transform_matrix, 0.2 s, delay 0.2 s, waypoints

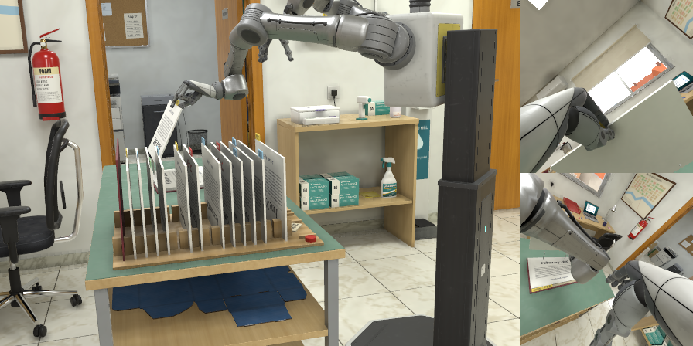R 557 76 1283, 0 0 -100, 100 0 0, 104, tips 9 -10 133, 25 112 135, 7 113 135, -11 113 131. L 829 319 1127, 45 60 -66, -40 -53 -75, 0, tips 18 -45 133, 18 -59 136, 7 -49 68, -11 -46 60. Base. Camera -584 1764 1333, 57 -79 -23, -81 -58 -3
right matrix: 0.000 1.000 -0.002 0.557 1.000 0.000 -0.002 0.076 -0.002 -0.002 -1.000 1.283; gripper: 0.104; thumb: 0.009 -0.010 0.133; index: 0.025 0.112 0.135; middle: 0.007 0.113 0.135; ring: -0.011 0.113 0.131
left matrix: 0.797 -0.400 0.453 0.829 -0.605 -0.528 0.597 0.319 0.000 -0.749 -0.662 1.127; gripper: 0.000; thumb: 0.018 -0.045 0.133; index: 0.018 -0.059 0.136; middle: 0.007 -0.049 0.068; ring: -0.011 -0.046 0.060
base: 0.000 0.000 0.000

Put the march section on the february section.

right matrix: 0.000 1.000 -0.001 0.557 1.000 0.000 -0.001 0.076 -0.001 -0.001 -1.000 1.283
left matrix: 0.797 -0.395 0.457 0.821 -0.604 -0.523 0.601 0.313 0.001 -0.755 -0.655 1.097; thumb: 0.021 -0.076 0.118; index: 0.025 -0.023 0.115; ring: -0.011 -0.045 0.061
